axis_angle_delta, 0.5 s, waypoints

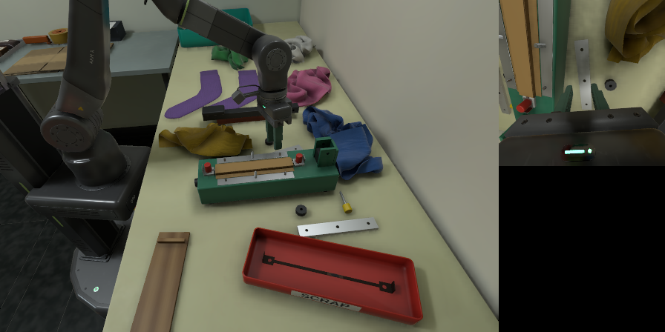R 591 36 61, 6 -13 -99, -44 89 -14, 35. Base. Camera 597 -527 529, -10 70 -71, 99 10 -4

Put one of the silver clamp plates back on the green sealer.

position: 0.0 0.0 -4.4; rotation: 0.25 -0.63 0.73 0.4
base: 0.0 0.0 0.0
